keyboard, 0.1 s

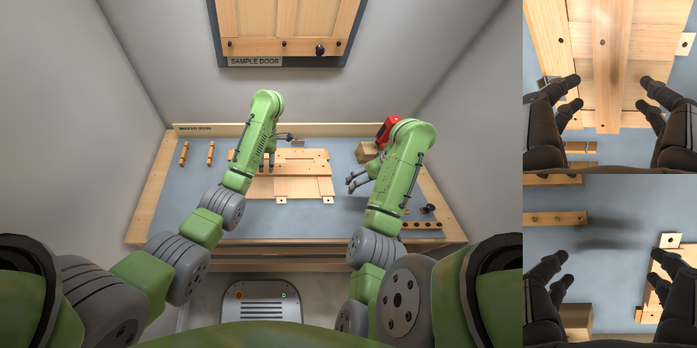R 376 603 350, 0 100 0, -100 0 -1, 105, tips 19 -61 147, 18 60 147, -18 61 147, -18 -61 147. L 16 598 466, 0 100 0, 1 0 -100, 76, tips 18 46 147, 18 -46 147, -18 -45 147, -18 45 147. Base. Head 0 56. Camera 705, 0 83 56, 100 0 0

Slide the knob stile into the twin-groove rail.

L> f5
